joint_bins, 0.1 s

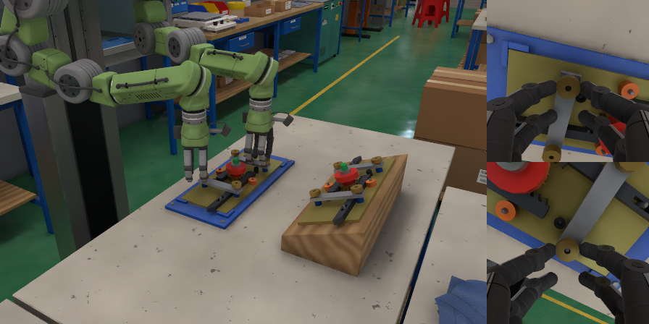R joints -15 -28 85 44 135 126 -152, 455 -95 57, 0 0 -100, 54 -84 0, 23, tips 18 -19 146, 18 20 147, -18 20 146, -18 -20 146. L joints -15 3 75 15 38 -114 154, 552 71 57, 0 0 -100, 19 -98 0, 22, tips 19 19 147, 18 -19 147, -18 -19 147, -18 20 147. Torso joints 709. Base. Camera 1057 -898 598, -44 77 -45, 87 50 0

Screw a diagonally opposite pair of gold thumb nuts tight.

128 128 126 130 127 129 126 37 128 124 130 128 132 130 128 133 130 128 123 130 128 129 127 128 129 127 132 36 128 128 128 128 128 128 128 131 128 128 126 128 128 128 128 128
